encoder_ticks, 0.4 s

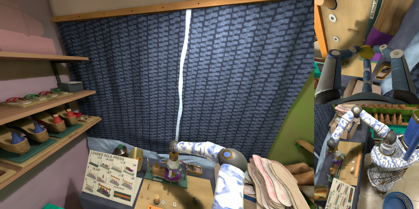R joints 54 63 63 100 116 -62 -106, 529 -99 880, -1 1 -100, 75 -66 -1, 37, tips 0 -26 146, 23 13 146, -23 13 146. Torso joints 570. Base. Head -13 21. Camera 31 130 1633, 91 -21 -36, -22 -97 0
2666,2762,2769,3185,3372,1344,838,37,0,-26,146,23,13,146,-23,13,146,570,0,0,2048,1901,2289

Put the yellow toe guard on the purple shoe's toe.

2652,2802,2739,3093,3369,1333,818,22,0,-22,145,16,9,144,-16,10,144,570,0,0,2048,1901,2289
